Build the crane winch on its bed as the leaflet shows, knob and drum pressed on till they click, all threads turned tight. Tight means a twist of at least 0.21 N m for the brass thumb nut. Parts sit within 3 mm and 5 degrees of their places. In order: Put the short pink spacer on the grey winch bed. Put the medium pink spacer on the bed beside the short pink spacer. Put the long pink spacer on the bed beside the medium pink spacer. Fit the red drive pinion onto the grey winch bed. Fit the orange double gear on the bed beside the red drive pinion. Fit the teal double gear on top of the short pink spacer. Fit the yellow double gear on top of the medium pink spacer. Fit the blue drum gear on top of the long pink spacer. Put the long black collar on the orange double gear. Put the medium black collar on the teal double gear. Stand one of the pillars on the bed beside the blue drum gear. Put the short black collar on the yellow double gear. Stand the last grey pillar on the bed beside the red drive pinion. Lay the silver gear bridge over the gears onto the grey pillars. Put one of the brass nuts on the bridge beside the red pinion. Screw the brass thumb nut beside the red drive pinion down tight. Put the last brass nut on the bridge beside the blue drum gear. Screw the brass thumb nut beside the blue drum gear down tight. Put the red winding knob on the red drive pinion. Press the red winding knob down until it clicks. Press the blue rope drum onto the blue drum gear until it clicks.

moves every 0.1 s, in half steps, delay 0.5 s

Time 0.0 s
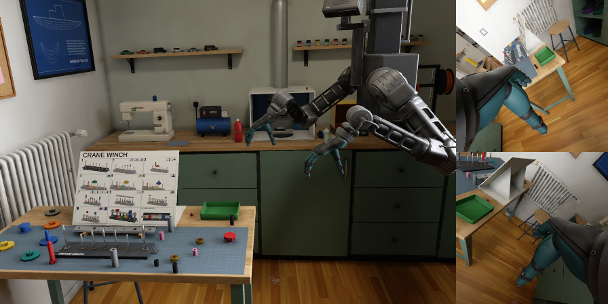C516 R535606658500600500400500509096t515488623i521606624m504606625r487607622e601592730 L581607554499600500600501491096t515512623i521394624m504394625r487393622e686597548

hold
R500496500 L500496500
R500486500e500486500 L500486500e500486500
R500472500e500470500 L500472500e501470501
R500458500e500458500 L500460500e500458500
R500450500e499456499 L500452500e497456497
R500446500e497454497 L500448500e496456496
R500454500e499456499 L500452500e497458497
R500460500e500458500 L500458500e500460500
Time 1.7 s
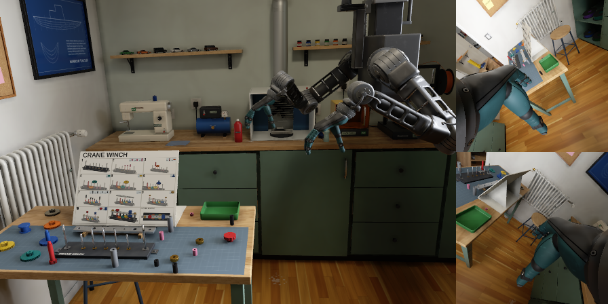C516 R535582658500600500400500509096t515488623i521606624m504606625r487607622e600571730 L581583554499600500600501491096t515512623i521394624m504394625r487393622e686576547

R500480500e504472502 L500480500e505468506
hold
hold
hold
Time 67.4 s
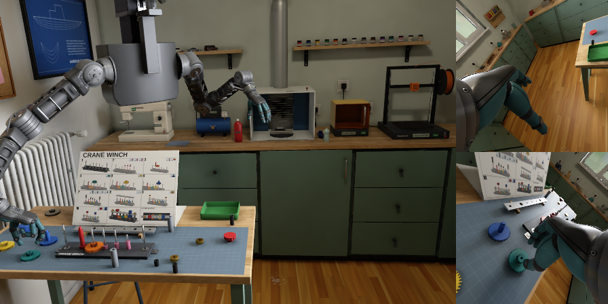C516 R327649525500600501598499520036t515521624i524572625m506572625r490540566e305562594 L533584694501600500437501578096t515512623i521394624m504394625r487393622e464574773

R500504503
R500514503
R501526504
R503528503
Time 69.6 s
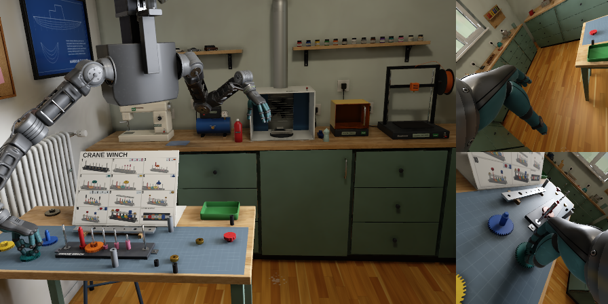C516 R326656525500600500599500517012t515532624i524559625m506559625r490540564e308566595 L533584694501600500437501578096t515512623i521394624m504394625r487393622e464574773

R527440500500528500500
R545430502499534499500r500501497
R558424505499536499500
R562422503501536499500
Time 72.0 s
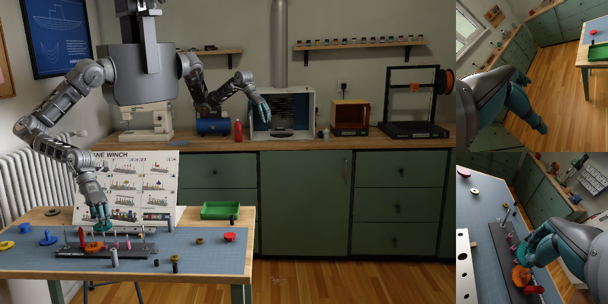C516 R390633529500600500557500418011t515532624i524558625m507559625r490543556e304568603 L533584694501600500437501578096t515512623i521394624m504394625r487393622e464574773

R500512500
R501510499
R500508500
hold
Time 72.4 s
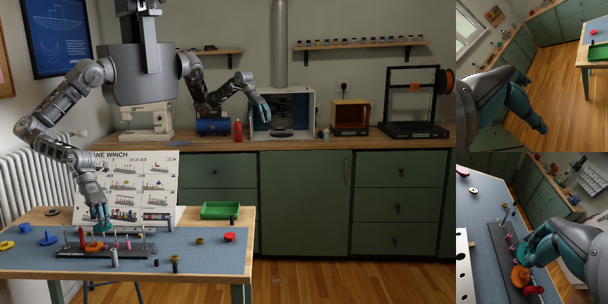C516 R390634528501600498557498418011t515532624i524558625m507559625r490543556e304569604 L533584694501600500437501578096t515512623i521394624m504394625r487393622e464574773

hold
hold
R500522500
R500544500
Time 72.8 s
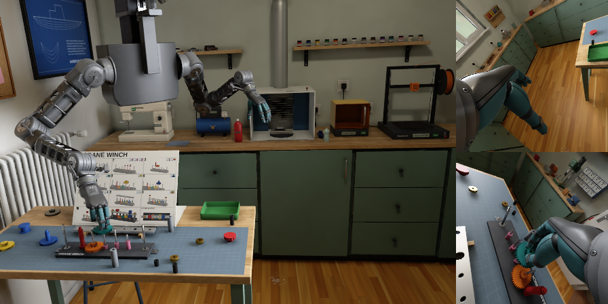C516 R390636528501600497557497418011t515532624i524558625m507559625r490543556e305570604 L533584694501600500437501578096t515512623i521394624m504394625r487393622e464574773

R500554500
R500552500
R499538499t502512497m499493496r500501500
R500522500
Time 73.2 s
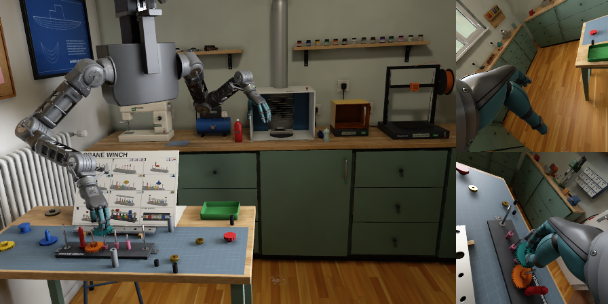C516 R390640528501600497557497418011t515532624i524558625m507559625r490543556e305571605 L533584694501600500437501578096t515512623i521394624m504394625r487393622e464574773

R499510499
hold
R500500500
hold
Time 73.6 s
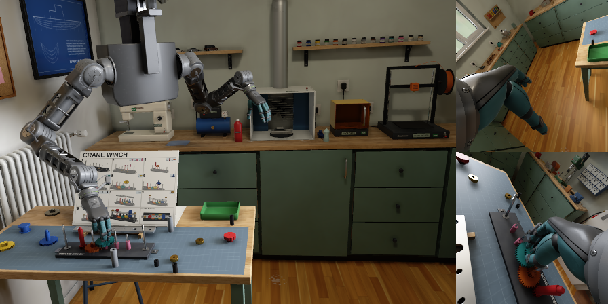C516 R390649528501600497557497418011t516532624i524558625m506559625r490543556e309575606 L533584694501600500437501578096t515512623i521394624m504394625r487393622e464574773

Rt500509497i499495498m500496498
R500498500t500503499i500498499m500499499
R500496500t500499500i500501500m500501500
R500494500t500497500i500503500m500503500
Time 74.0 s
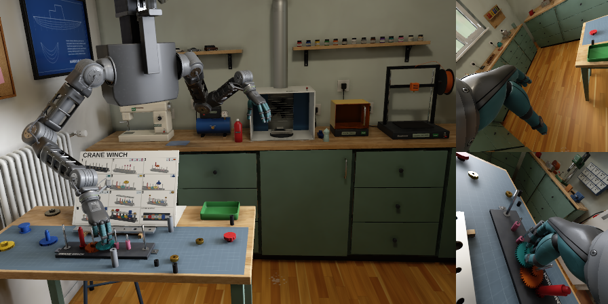C516 R390650528501600497557497418011t516532624i524558625m506558624r490543556e309575606 L533584694501600500437501578096t515512623i521394624m504394625r487393622e464574773

R500490500t500495500i500505500m500505500
R499474499500496500500t500489500i501514500m500513500r500498504
R499454499501490499500t499493500i500511500r500497506
R497430500501484499500i499507500r500497507
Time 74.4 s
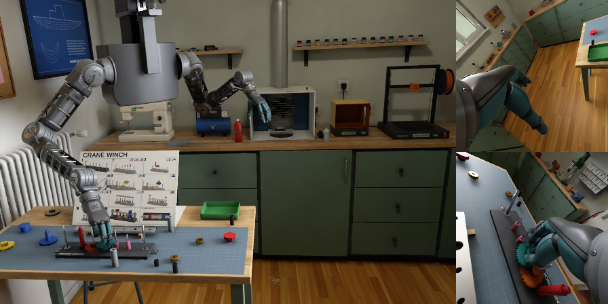C516 R390649528501600497557497418013t516531624i524559625m506559625r490543556e309575606 L533584694501600500437501578096t515512623i521394624m504394625r487393622e464574773

R489418502501480501500r500499505
R457428506501478501500r500500504
R426450513503478500500e434398495
R406474517503478500500e442430528
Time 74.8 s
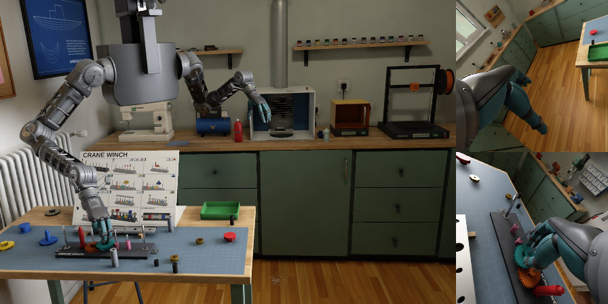C516 R390644528501600497560497420034t516522624i525571625m506571625r490541560e307572604 L533584694501600500437501578096t515512623i521394624m504394625r487393622e464574773

R398490519501480499500e452456548
R396498516500480500500e460466554
R394498514501480501500e474498567
R393500515501480501500e487532581
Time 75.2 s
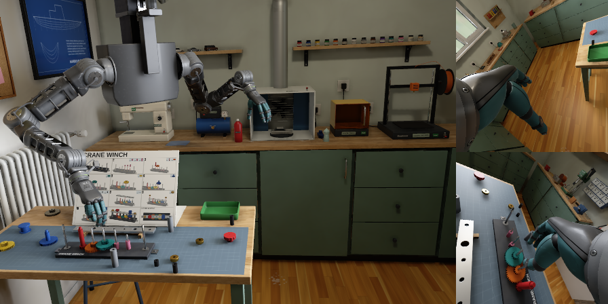C516 R378628530501600498573498431036t515521624i524572625m506573625r490540566e295553600 L533584693500600499437501578096t515512623i521394624m504394625r487393622e464574773

R393506518501480501500e498548579
R396516518501478501500e507542561
R400526514501478501500
R403536514501478501500
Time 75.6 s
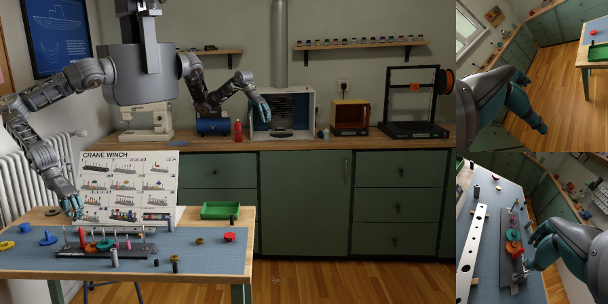C516 R358627533501600498581498441036t515521624i524572625m506573625r490540566e286548612 L533584693501600499437501578096t515512623i521394624m504394625r487393622e464574773

R401540516501478501500
R401542516500480500500
R403542514500480503500
R403542514500478503500
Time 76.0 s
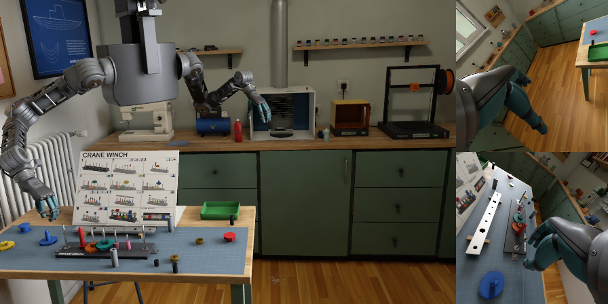C516 R336630537501600499589499454036t515521624i524572625m506573625r490540566e287556626 L533584694501600500437501578096t515512623i521394624m504394625r487393622e464574773

R404540513501478501500
R414536512501480501500
R430530509500480503500
R453526507500482503500
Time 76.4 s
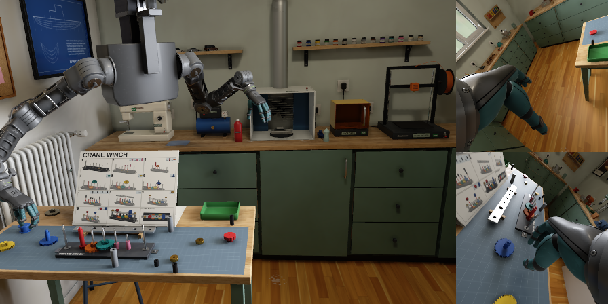C516 R312641540501600500596499471036t515521624i524572625m506573625r490540566e288559627 L533584694501600500437501578096t515512623i521394624m504394625r487393622e464574773

R473522503500486503500
R489514502501492501500
hold
hold
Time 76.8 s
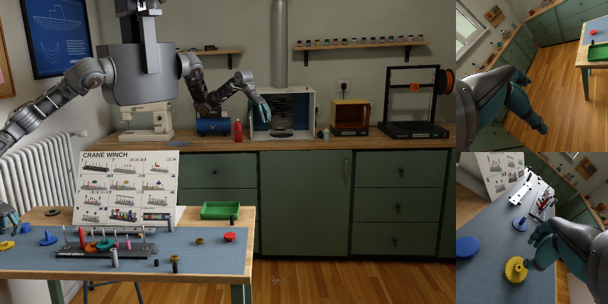C516 R295648543501600500599499486036t515521624i524572625m506573625r490540566e291561620 L533584694501600500437501578096t515512623i521394624m504394625r487393622e464574773

R500512500
R499524501
R499526501
R500522500
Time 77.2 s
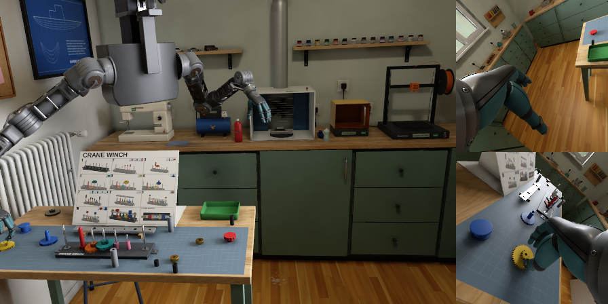C516 R293650543500600500600500491036t515521624i524572625m506573625r490540566e293562616 L533584694501600500437501578096t515512623i521394624m504394625r487393622e464574773

hold
hold
R499500501
hold
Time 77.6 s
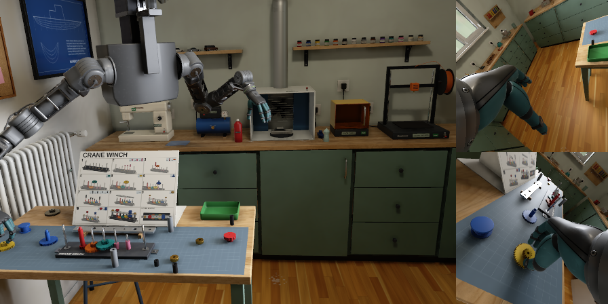C516 R293654543500600500600500491036t515521624i524572625m506573625r490540566e294563614 L533584694501600500437501578096t515512623i521394624m504394625r487393622e464574773

Rt500505500i500495500m501495500
Rt500511500i500488500m501489500
Rt500511500i500488500m500489500
Rt500504500i500498500m500496500
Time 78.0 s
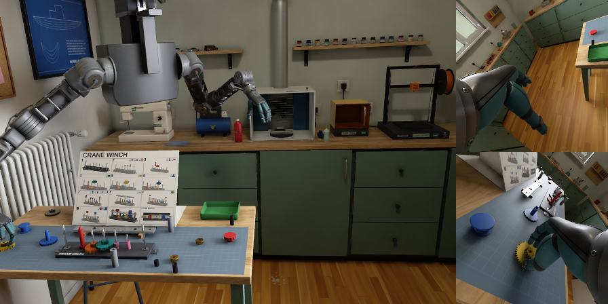C516 R293656543500600500600500491036t515521624i524572625m506573625r490540566e295564613 L533584694501600500437501578096t515512623i521394624m504394625r487393622e464574773

Rt500503499i500498499m500499499r500500499
Rt501508498i499496499m500497499r500500497
R500498500t501513496i499493498m499494498
R500490500r500500497
R501480499i499493498m500494498r500500497
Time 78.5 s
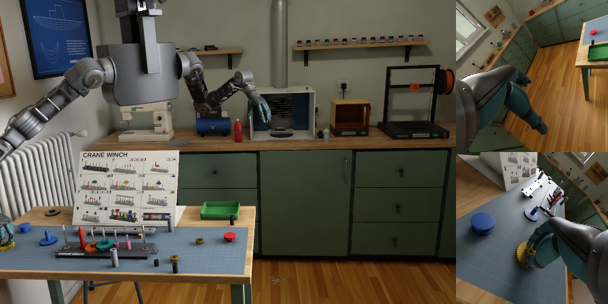C516 R293656543500600500600500490016t515531624i524562626m506562625r490540566e295564613 L533584694501600500437501578096t515512623i521394624m504394625r487393622e464574773

R509468498500494500500e481480509
R521458497500486500500r500500497e480474507
R546454491500480500500e483476505
R571456490500476500500r500501497
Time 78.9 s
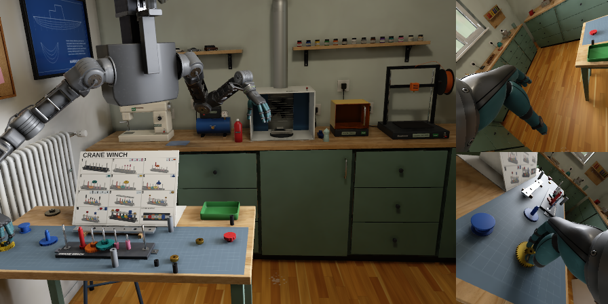C516 R293655543500600500600500490012t515534623i524561625m506562624r490540563e295564614 L533584694501600500437501578096t515512623i521394624m504394625r487393622e464574773

R588458488500476500500
R593458487501476499500
R594458485501476499500r500501499
R596456484499474499500
